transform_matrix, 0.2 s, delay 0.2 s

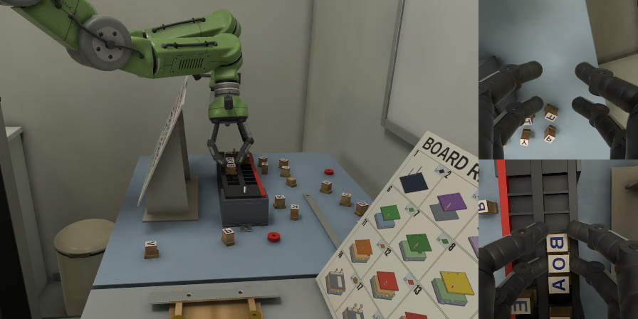R 486 -10 98, 3 -38 -92, -100 2 -4, 15, tips 18 -15 146, 18 15 147, -18 16 147, -18 -16 147. L 487 243 130, 0 0 -100, 33 94 0, 28, tips 18 22 147, 18 -22 147, -18 -22 146, -18 22 147. Base. Camera 405 -883 434, 11 93 -36, 99 -11 2
right matrix: -0.036 -0.999 0.025 0.486 -0.924 0.023 -0.381 -0.010 0.380 -0.037 -0.924 0.098; gripper: 0.015; thumb: 0.018 -0.015 0.146; index: 0.018 0.015 0.147; middle: -0.018 0.016 0.147; ring: -0.018 -0.016 0.147
left matrix: -0.945 0.328 -0.001 0.487 0.328 0.945 -0.001 0.243 0.000 -0.001 -1.000 0.130; gripper: 0.028; thumb: 0.018 0.022 0.147; index: 0.018 -0.022 0.147; middle: -0.018 -0.022 0.146; ring: -0.018 0.022 0.147
base: 0.000 0.000 0.000

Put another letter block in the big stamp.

right gripper: 0.028; thumb: 0.018 -0.022 0.146; index: 0.018 0.022 0.147; middle: -0.018 0.019 0.145; ring: -0.018 -0.019 0.144
left matrix: -0.945 0.328 -0.001 0.488 0.328 0.945 -0.001 0.243 0.001 -0.002 -1.000 0.130; index: 0.018 -0.022 0.146; ring: -0.018 0.022 0.146
